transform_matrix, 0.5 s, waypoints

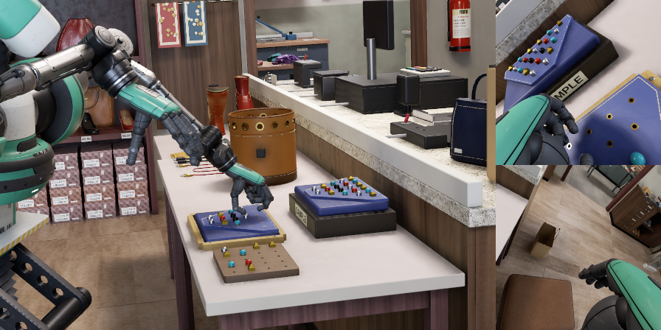R 410 -125 328, 0 0 -100, 100 0 0, 96, tips 15 -12 123, 21 106 124, 4 106 125, -13 107 122, -28 104 102. L 445 557 46, -1 -1 -100, -96 -28 1, 17, tips 19 -23 113, 17 -66 108, 6 -43 74, -10 -40 66, -22 -39 60. Camera 791 -1490 590, -17 97 -20, 99 16 -6
right matrix: 0.000 1.000 -0.002 0.410 1.000 0.000 0.000 -0.125 0.000 -0.002 -1.000 0.328; gripper: 0.096; thumb: 0.015 -0.012 0.123; index: 0.021 0.106 0.124; middle: 0.004 0.106 0.125; ring: -0.013 0.107 0.122; little: -0.028 0.104 0.102
left matrix: 0.276 -0.961 -0.011 0.445 -0.961 -0.275 -0.013 0.557 0.009 0.015 -1.000 0.046; gripper: 0.017; thumb: 0.019 -0.023 0.113; index: 0.017 -0.066 0.108; middle: 0.006 -0.043 0.074; ring: -0.010 -0.040 0.066; little: -0.022 -0.039 0.060

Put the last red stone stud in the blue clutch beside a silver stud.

right matrix: 0.000 1.000 -0.001 0.408 1.000 0.000 0.000 -0.126 0.000 -0.001 -1.000 0.328
left matrix: 0.015 -1.000 -0.005 0.469 -1.000 -0.015 -0.007 0.369 0.007 0.005 -1.000 0.053; gripper: 0.012; thumb: 0.017 -0.027 0.107; index: 0.018 -0.066 0.108; middle: 0.006 -0.043 0.073; little: -0.021 -0.039 0.060
